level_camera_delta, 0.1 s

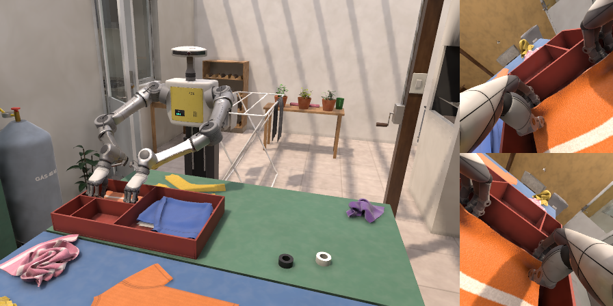R -612 751 1390, -4 99 -10, -29 -10 -95, 16, tips 16 36 133, 25 66 135, 6 70 135, -12 64 131. L -440 752 1338, -3 99 -10, 29 10 95, 17, tips 16 -35 133, 25 -68 135, 6 -68 135, -12 -64 131. Base. Camera 1595, 1 34 94, 100 -2 0

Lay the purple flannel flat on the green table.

R500484499500500499507t499494501i500505501m500501501r500508500 L500484499500500501502t500503501i500498501m500498500r500496500 B500500500
